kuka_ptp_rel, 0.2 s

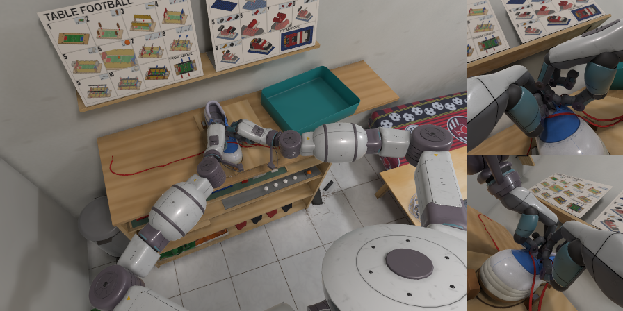R joints 112 45 -95 107 -16 -26 88, 851 9 872, 62 36 -70, 48 53 70, 0, tips 25 50 133, 31 63 135, 9 56 79. L joints 93 44 -70 109 0 -41 79, 870 47 870, 59 -33 -74, -74 16 -66, 0, tips 30 -55 100, 26 -60 154, 8 -54 93. Torso joints 316. Base. Camera 176 271 1826, 51 -20 -84, -37 -93 0

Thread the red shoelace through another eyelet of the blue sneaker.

R: PTP_REL {A1 -3.59, A2 0.41, A3 3.78, A4 -1.06, A5 -7.42, A6 4.60, A7 -0.35}
L: SET_thumb({thumb_x 0.6, thumb_y 1.2, thumb_z 0.6})
